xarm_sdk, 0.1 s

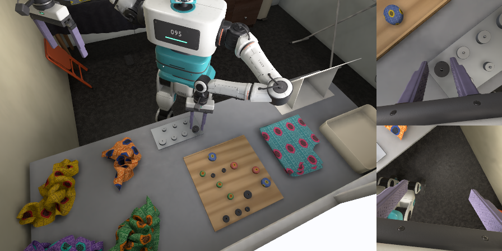R 385 -356 424, 0 0 -100, 0 -100 0, 128. L 328 182 71, 24 6 -97, 23 -97 0, 45. Base. Camera 858 283 954, -50 -14 -85, -34 94 5
right.set_servo_cartesian([384.9, -356.1, 424.2, -180.0, 0.0, 0.0])
right.set_gripper_position(850)
left.set_servo_cartesian([327.7, 182.1, 71.5, 179.9, -14.2, 13.6])
left.set_gripper_position(300)
base.move(0.0, 0.0, 0.0)

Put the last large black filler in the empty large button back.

right.set_servo_cartesian([385.0, -355.9, 424.2, -180.0, 0.0, 0.0])
left.set_servo_cartesian([357.2, 204.2, 75.4, 180.1, -15.0, 14.1])
left.set_gripper_position(320)
